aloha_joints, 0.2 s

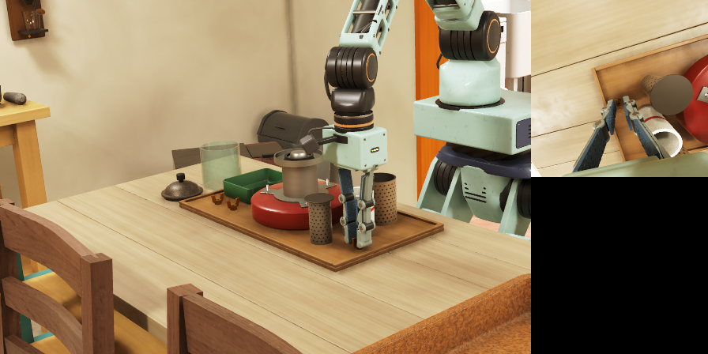R joints -17 47 5 82 -5 52 25, 575 207 37, 1 1 -100, -2 -100 -1, 18. Torso joints 349. Base. Camera 1494 1187 547, -57 -77 -29, -79 61 -7
[-0.302, 0.814, 0.093, 1.425, -0.082, 0.900, 0.441, 0.13, 0.349, 0.000, 0.000, 0.000]

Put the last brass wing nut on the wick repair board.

[-0.301, 0.813, 0.093, 1.426, -0.083, 0.899, 0.440, 0.13, 0.349, 0.000, 0.000, 0.000]
